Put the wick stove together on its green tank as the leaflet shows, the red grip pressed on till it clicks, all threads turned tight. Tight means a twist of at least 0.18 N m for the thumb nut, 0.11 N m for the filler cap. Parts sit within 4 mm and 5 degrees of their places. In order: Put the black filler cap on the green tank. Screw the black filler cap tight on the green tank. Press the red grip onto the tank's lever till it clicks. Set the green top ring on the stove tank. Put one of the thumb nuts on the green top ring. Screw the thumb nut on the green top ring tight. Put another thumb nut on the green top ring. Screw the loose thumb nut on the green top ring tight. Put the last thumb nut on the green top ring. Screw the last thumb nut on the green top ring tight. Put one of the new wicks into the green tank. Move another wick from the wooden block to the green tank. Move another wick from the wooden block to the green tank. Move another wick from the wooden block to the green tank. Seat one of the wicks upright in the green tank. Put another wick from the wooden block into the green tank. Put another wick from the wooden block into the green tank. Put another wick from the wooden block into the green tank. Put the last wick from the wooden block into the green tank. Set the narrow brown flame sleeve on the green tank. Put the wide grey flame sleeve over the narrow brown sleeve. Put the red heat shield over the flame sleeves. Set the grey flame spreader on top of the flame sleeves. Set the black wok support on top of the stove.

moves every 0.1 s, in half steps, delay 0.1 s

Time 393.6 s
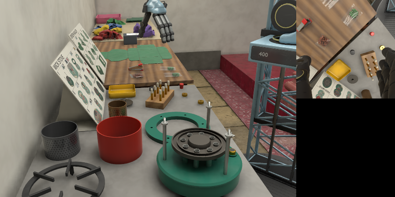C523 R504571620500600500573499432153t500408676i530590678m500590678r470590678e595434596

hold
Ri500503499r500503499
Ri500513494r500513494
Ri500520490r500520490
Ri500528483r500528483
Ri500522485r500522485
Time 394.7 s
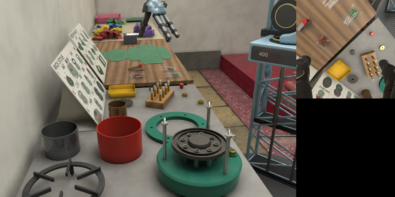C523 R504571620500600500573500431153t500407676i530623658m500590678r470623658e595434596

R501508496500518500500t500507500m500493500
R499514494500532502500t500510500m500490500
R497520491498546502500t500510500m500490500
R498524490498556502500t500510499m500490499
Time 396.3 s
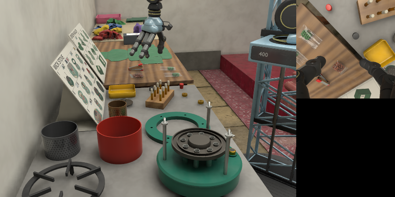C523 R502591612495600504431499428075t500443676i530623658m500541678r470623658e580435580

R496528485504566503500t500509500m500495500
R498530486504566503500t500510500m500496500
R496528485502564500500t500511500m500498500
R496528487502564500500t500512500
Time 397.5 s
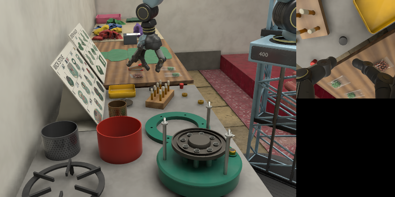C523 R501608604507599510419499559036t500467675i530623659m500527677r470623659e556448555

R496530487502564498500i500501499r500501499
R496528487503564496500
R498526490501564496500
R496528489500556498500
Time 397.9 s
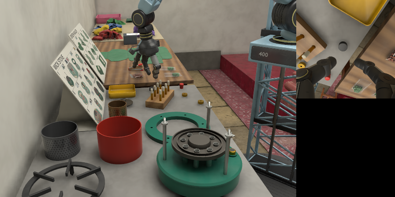C523 R500614601513599507455499589041t500467676i530625657m500530678r470625657e548455548

R499532492500546498500
R499538494500530500500
R498544498500514500500
R500534500500504500500
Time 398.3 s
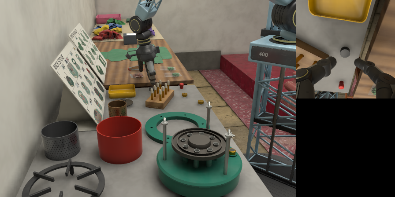C523 R500621599516599503483499599041t500467676i530625657m500530678r470625657e542462545

R500516500
hold
R502500500
hold
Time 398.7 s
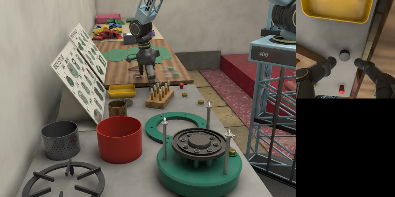C523 R500624600516599503484499599041t500467676i530625657m500530678r470625657e540465546

R502502498
R502506498
R502510498
R502512500498500498500
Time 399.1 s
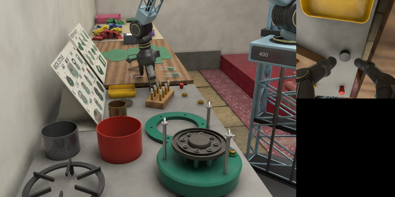C523 R500625599516599503484499599041t500467676i530625657m500530678r470625657e540465546

R502510500
R502510500
R500510500
R502510500
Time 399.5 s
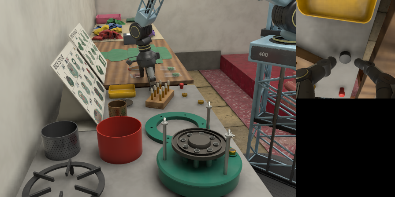C523 R500628599517599502484500599041t500467676i530625657m500530678r470625657e539467547

R500510500
R500510500
R500510500
R502510500
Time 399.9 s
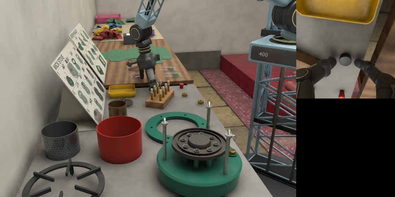C523 R500630599517599502483500599041t500467676i530625657m500530678r470625657e538469547

R500510500
R500500500m500501500
hold
hold
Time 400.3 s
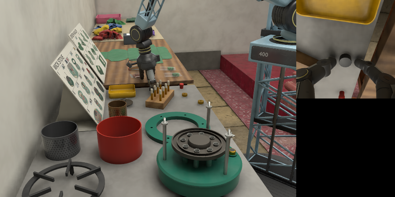C523 R500630599517599503483500599041t500467676i530625657m500531678r470625657e537469547

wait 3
Rm500499500
R500502500t500504500m500496500
Rt500507500m500492500
Rt500510500m500495500
Rt500504500m500495500
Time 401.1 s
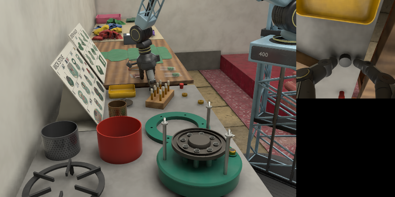C523 R500631599517599503483500599033t500471676i530625657m500526678r470625657e537469547

Rt500504500m500495500
Rt500504499i500499501m500492498r500499501
Rt500516494i500495505m500475490r500495504
R502498500t500526488i500493506m500462480r500493506
R502484500t500527488i500492507m500462480r500493506
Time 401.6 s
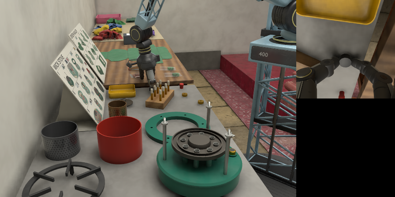C523 R500631599517599503484500599024t500475675i530625657m500522678r470622659e537469547

R503464496t500526489i500489509m500463481r500492506
R504444486498494500500i500490507m500462481r500492506
R508430477498486500500t500521492i500492506m500469486r500492506
R514426462500478498500t500515495i500494504m500477491r500492505
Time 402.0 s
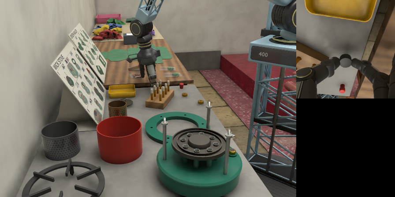C523 R501624599516599503482500598023t500476675i530612667m500522677r470614666e541464546

R518430448500470498500t500512496m500481493r500492505
R523438429500460498500t500515495m500476491r500493504
R529446415500452498500t500518493m500473488r500493504
R533454402500444498500t500521492m500469486
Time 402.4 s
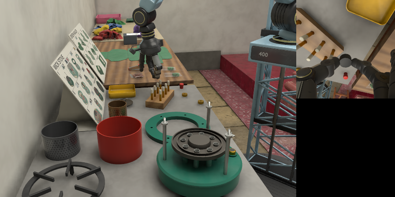C523 R505608586515599507458500591024t500475675i530606672m500522678r470604672e552452539

R537460392500440498500t500523491i500499500m500466484r500496502
R538464386500436498500t500525490m500463482r500497501
R540466383500434498500t500524490i500498501
R540468383500432498500i500496502m500464482r500497501
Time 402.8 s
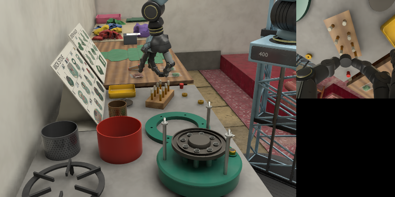C523 R512600564511598513423500564023t500476675i530605672m500522678r470598675e567440528

R540468383502432498500t500523491i500495502r500497501
R540468383502434498500
R540468383500434498500i500496502m500465483
R540468383500432498500t500522491i500495502
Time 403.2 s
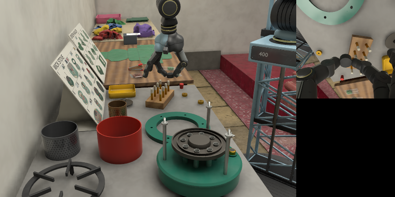C523 R520593540504598518402500521023t500476675i530599674m500522678r470595676e583432521

R540468385500432498500
R540468383500434500500
R540468385500434500500
R540468385500434500500
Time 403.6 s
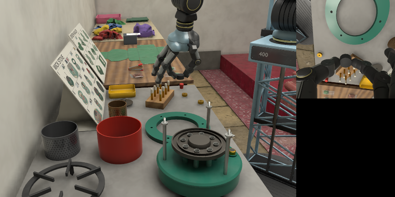C523 R528587516495598519404500473023t500476675i530595676m500522678r470595676e597426518

R540468385500434498500
R540468385500432498500
R540468385500432500500
R540472387500434500500
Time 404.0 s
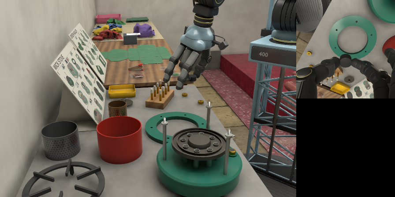C523 R536580492487598515428501431023t500476675i530595676m500522678r470595676e608422518

R539476389500436500500
R534482396500440500500
R531488404498444500500
R530498408498446500500
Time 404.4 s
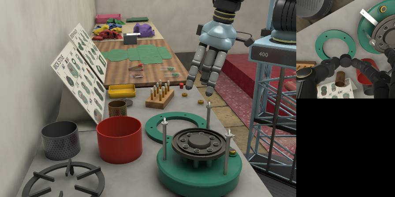C523 R544576470481598509466502406023t500476675i530595676m500522678r470595676e613421517

R530504409498448500500
R529512415500452500500
R526520425500456500500
R521528430498460500500
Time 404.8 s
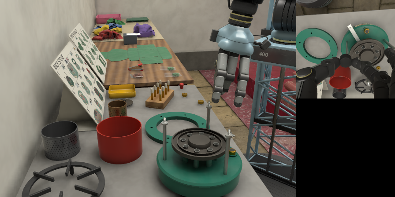C523 R550577451479598502501502400023t500476675i530595676m500522678r470595676e612422513

R520536438498464500500
R518544448498468500500
R515550454498472500500
R512560463498478500500
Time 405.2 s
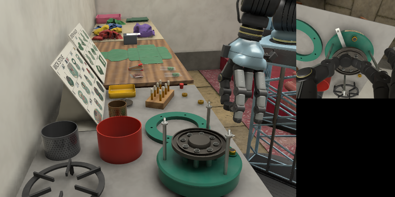C523 R554585439480598496526502404023t500476675i530595676m500522678r470595676e608426505

R508568471498482502500
R507578479498488502500
R506580485500492500500
R503572492500496500500
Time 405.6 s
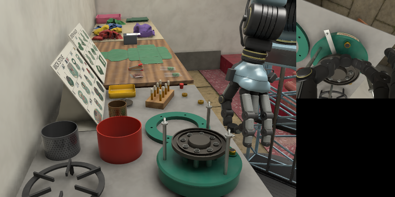C523 R556600433480598493537501407023t500476675i530595676m500522678r470595676e602433494

R500556498
R502530502
hold
Rt500517494i500499501m500472488r500498501
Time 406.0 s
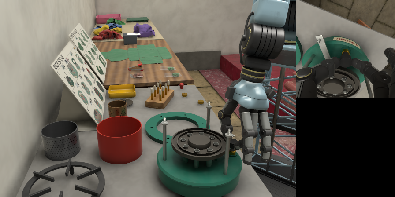C523 R556609432480598493538501408023t500476675i530595676m500522678r470595676e600439484

Rt500511497i500496502m500481493r500496502
R500500500t500509497i500498501m500484494r500497501
R502504500r500499500
R504508503498498498500t500510497i500501499r500501499
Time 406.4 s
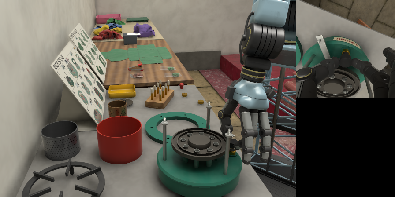C523 R556609432480598493538501408024t500475675i530592677m500522678r470592677e600439484

R504510503
R502510502
R502512500
R500512500
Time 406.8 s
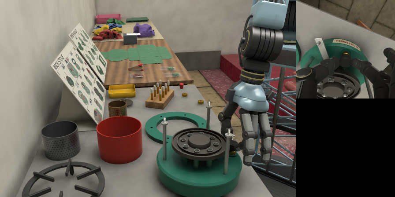C523 R557611433481598492539500408024t500475675i530593677m500522678r470593677e599440484

R500512500
R500512500
R500512500i500501500r500501500
R498510500
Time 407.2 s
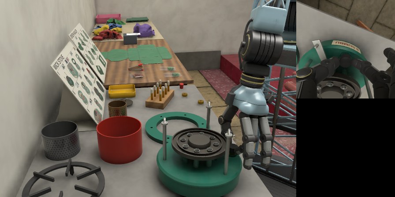C523 R557614433481598492539500408024t500475675i530593677m500522678r470593676e598442481

hold
Rt500512496m500483494
R500500500t500514495m500479492r500501500
hold
hold
Rr500499500
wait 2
R502500500500516498500t500511497m500485495
R502500500500534498500t500508497m500489496
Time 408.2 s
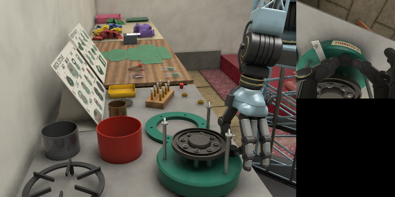C523 R557615433481598492539500408024t500475675i530594676m500522677r470594676e598442481

R502500498500542500500t500503499m500496499
R502500498500540500500t500499500m500499500
R502500498500524500500m500500499
Rt500499500m500501500
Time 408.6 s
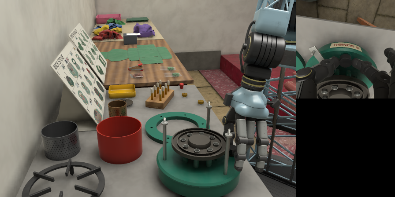C523 R557615433481598497514500401026t500474676i530594676m500523678r470594676e602443477

R500498500502502500500
R502494500500500500500t500498500m500502500
R510486503499494496500
R517480507497484491500t500500499i500530480m500499500r500531481
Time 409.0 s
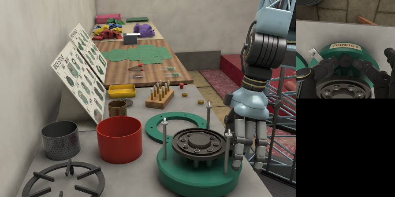C523 R557614432480598498510500401029t500472676i530594676m500524678r470594676e603443477

R511484508503458494500t500501500m500496500
R503494509510430500500t500500501
R499500508512422502500t500499500i500509493m500496500
R495500505512434504500t500499500m500496500
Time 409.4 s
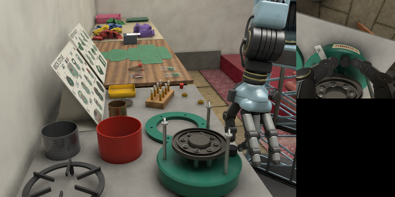C523 R559612434484599496538502408028t500472676i530622659m500522678r470622659e597440484

R495498503506460503500t500506498i500501500m500494498
Rt500518494i500496503m500477490r500495504
R500500502t500502500i500500501m500499500r500501500
Rt500501502m500507503
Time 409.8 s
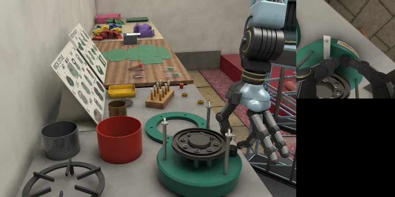C523 R559611434484599495565507425013t500477674i530624657m500513675r470623658e594440487

Rt500499503
R500504500t500506498i500498502m500491497r500498502
R500512500t500517493i500493506m500474489r500493506
R500516498498520498500t500519491i500493506m500470485
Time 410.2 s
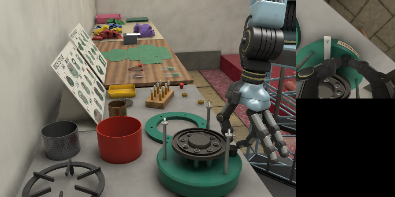C523 R559611435484599495565507424012t500480675i530624657m500515676r470624657e594440487

R503510494491562495500t500496503i500503498m500512505r500503497
R503506490485596494500r500506495
R504506486481610493500t500495503m500516507
R502502486484592496500t500497501m500516507
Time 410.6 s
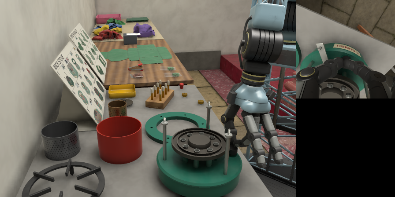C523 R559613434485599496533501406000t500483675i530623659m500504672r470623659e596441484

R499496492490550497500m500519508
R499492496m500519508
R498496500500500500500m500515505
R502498502504478503500m500500499
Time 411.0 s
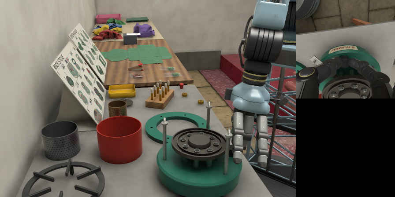C523 R559612432486599494492493401018t500480676i530624657m500521679r470625657e600441482

R501500506510438503500m500494498
R498500512515406506500t500501500m500493498
R494500513519394507500
R497504508515410506500
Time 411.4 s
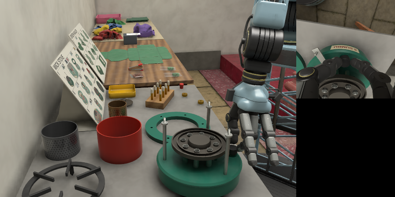C523 R559612434485599495529500404017t500480676i530624657m500520679r470625657e597440484

R497510504508452501500
R500514500498506498500
R503508494490562497500
R503504490484596496500m500499500
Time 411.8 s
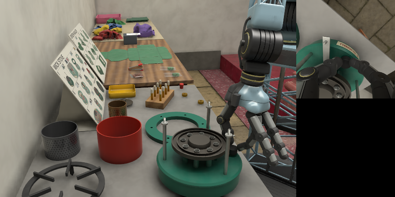C523 R559613434485599495562506422015t500481676i530624657m500518678r470625657e593441486

R504504488481610493500
R502500488485594494500
R499492492490552497500
R499490496
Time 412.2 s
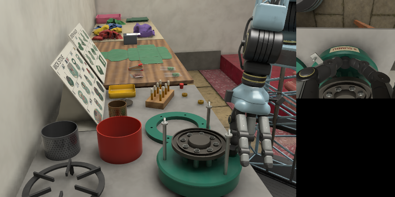C523 R560613433486599495499495400015t500480676i530624657m500518678r470625657e599441481

R500492500t500501500
R499498504504480501500
R501500506512440504500
R498500512515406506500
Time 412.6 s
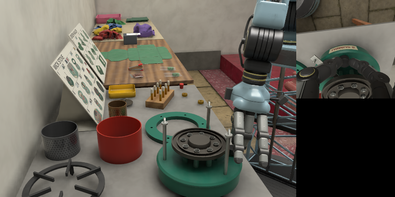C523 R560611432485599494497494400014t500480676i530624657m500517678r470625657e600440482

R496500512517392507500
R495504509516410504500
R495512503508452503500
R500514500498506500500
